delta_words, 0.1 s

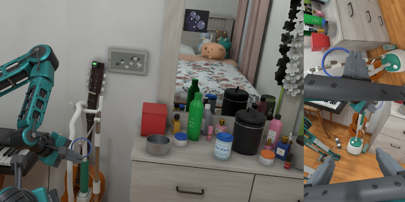R -233 489 598, -12 59 80, 91 -26 32, 94. L -202 549 919, 62 57 54, -37 82 -44, 3. Camera 1389, 3 33 94, 100 -8 0

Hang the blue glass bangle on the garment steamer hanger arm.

L down 8 away 4 open 1
